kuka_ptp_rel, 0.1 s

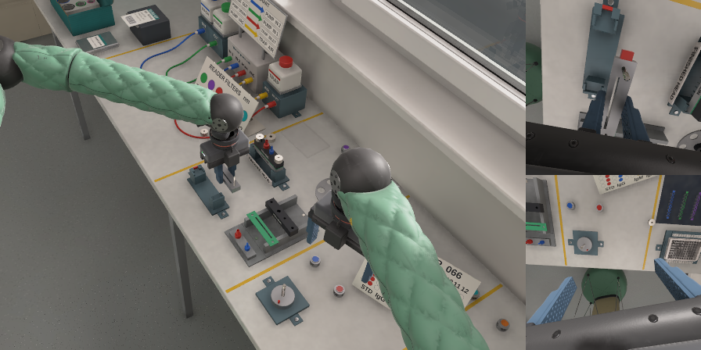R joints 122 55 -100 114 -67 97 -121, 656 -261 295, 0 0 -100, 0 -100 0, 110. L joints 108 39 -108 102 102 -80 -47, 786 148 94, 0 0 -100, 96 -29 0, 23. Torso joints 507. Camera 154 -476 1072, 53 42 -74, 66 -75 4

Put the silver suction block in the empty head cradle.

R: PTP_REL {A1 -0.02, A2 0.00, A3 -0.01, A4 -0.06, A5 0.00, A6 0.00, A7 -0.05}
L: PTP_REL {A1 -0.24, A2 1.26, A3 -0.63, A4 0.95, A5 -0.69, A6 0.56, A7 -0.30}
L: GRIP(0.0)
